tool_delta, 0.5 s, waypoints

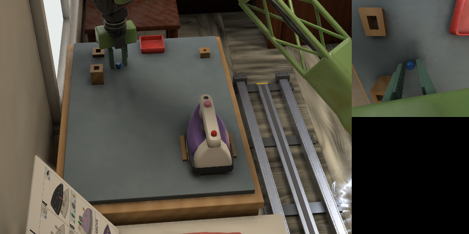R -178 1032 1442, 0 100 0, 94 0 35, 29. Base. Camera 1054, 0 65 76, 100 0 0

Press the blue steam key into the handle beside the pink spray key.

R500500500500499499480 B500500500
